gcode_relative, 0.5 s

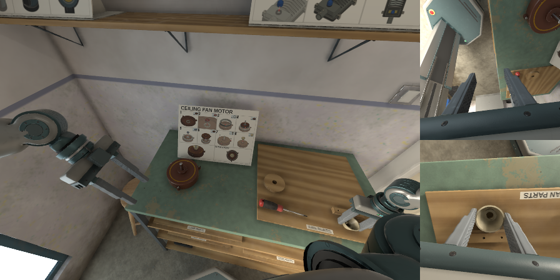R 175 -634 892, 0 0 -100, 64 77 0, 57. L 414 110 1158, -27 -50 -82, 88 -48 0, 60. Base. Camera 131 -26 1588, 68 -21 -70, -29 -96 0

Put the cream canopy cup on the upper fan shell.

T1 G91 G1 X8.2 Y10.9 Z43.5 A0.1 B0.1 C-2.3 S46.7
